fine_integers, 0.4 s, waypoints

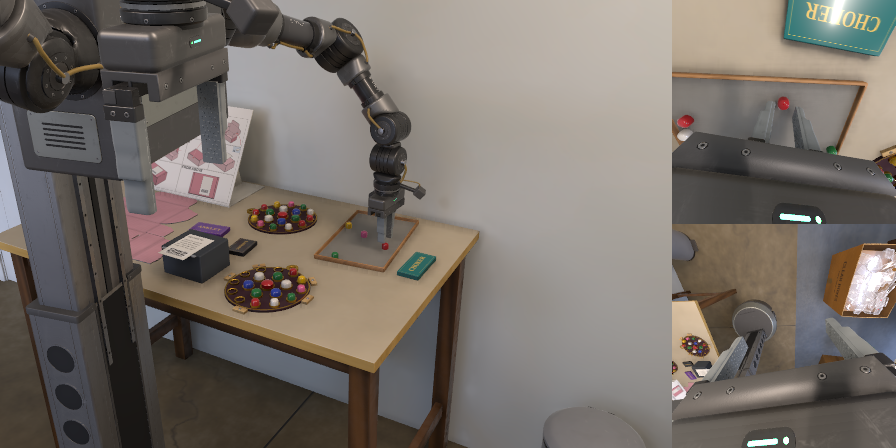R 414 -479 591, 0 0 -100, 0 -100 0, 110. L 363 559 44, 0 0 -100, -27 -96 0, 26. Base. Camera 687 -928 779, -27 87 -42, 96 30 0
41380,-47940,59095,-31413,1,3,11000,36284,55939,4360,31084,-4350,-2,2619,0,0,0

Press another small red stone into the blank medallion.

41351,-47948,59164,-31416,10,-8,11000,36228,56001,3274,31141,-4294,-49,2619,13,1,-4
